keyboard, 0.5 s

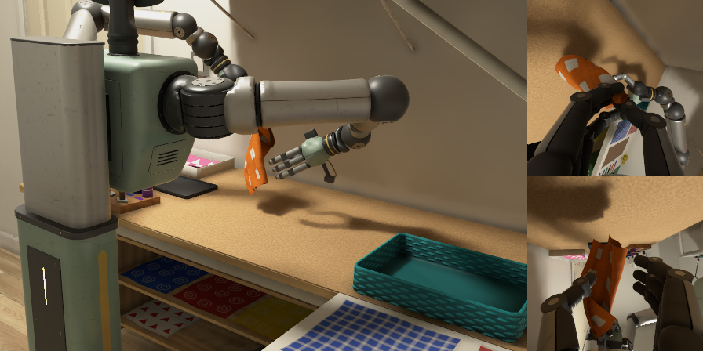R 66 441 1615, -79 49 38, -43 0 -90, 54, tips 0 -37 145, 23 35 147, 0 34 146, -23 35 147. L -14 301 1704, 64 74 -18, 72 -67 -21, 0, tips 0 5 144, 23 3 144, 0 -12 147, -23 4 144. Base. Camera 1373, 1 28 96, 100 -3 0

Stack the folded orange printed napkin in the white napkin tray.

R> a42 f13 w19 i1 q2 j2 x7
